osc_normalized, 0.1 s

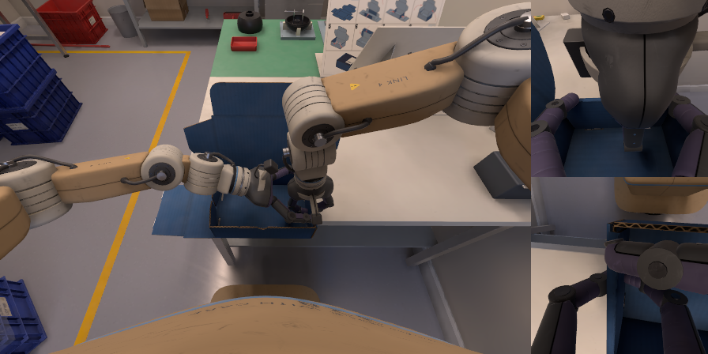R 329 -109 835, -1 -16 -99, 0 99 -16, 3, tips 0 -9 143, 0 10 143. L 341 -96 890, 0 -93 -37, -100 0 0, 96, tips 0 57 146, 0 -56 146. Base. Head 0 56. Camera 94 1 1337, 56 0 -83, 0 -100 0

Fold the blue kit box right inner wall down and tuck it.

[-0.002, 0.002, 0.001, 0.000, 0.000, 0.000, 1.00, 0.000, 0.000, 0.000, 0.000, 0.000, 0.000, -0.002, 0.001, -0.009, 0.000, 0.000, 0.000, -0.53, 0.000, 0.000, 0.000, 0.000, 0.000, 0.000, 0.000, 0.000, 0.000, 0.000, 0.000]
